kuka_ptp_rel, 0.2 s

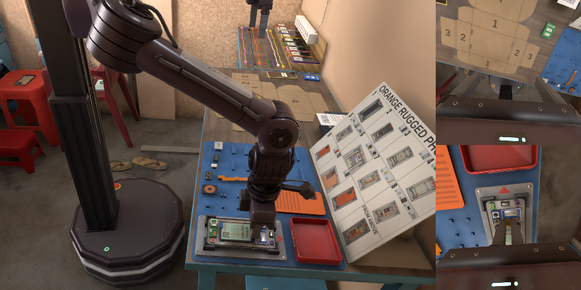R joints 59 79 -87 70 -62 3 93, 386 -585 37, 0 0 -100, -19 -98 0, 9. L joints 118 9 -111 82 -78 30 161, 512 17 314, 0 0 -100, 0 -100 0, 110. Torso joints 797. Base. Camera 199 -1003 607, 16 78 -60, 99 -16 6

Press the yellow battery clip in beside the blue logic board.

R: PTP_REL {A1 -0.50, A2 -0.83, A3 -0.19, A4 -1.20, A5 0.63, A6 0.32, A7 -0.29}
R: GRIP(5.4)
L: PTP_REL {A1 -0.06, A2 -0.33, A3 -0.10, A4 -0.43, A5 -0.03, A6 0.12, A7 -0.13}
